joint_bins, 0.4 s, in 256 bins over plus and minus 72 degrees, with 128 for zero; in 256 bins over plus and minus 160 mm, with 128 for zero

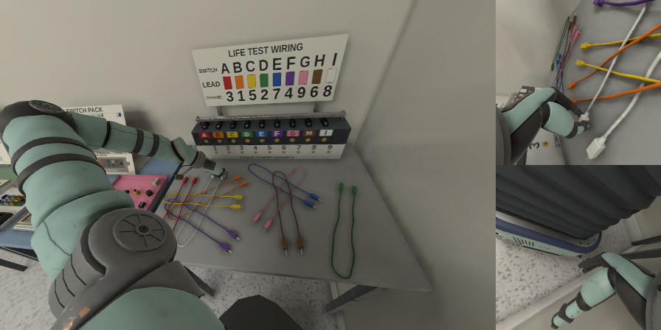R joints -15 13 -17 52 36 -22 -63, 57 -299 383, -21 -43 -88, 50 72 -47, 81, tips 13 -10 103, 18 89 104, 3 90 105. L joints 49 113 -83 110 -14 27 41, 384 473 863, 36 16 -92, -40 92 1, 0, tips 13 -31 104, 14 -51 105, 5 -37 57. Torso joints 220. Base. Head 41 37. Camera 137 58 1348, 51 52 -68, 65 -76 -10

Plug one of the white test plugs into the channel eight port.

128 128 128 128 128 128 128 255 128 128 128 128 128 128 128 128 128 128 131 131 130 124 130 133 0 129 122 125 129 134 126 128 128 127 128 128 128 128 128 128
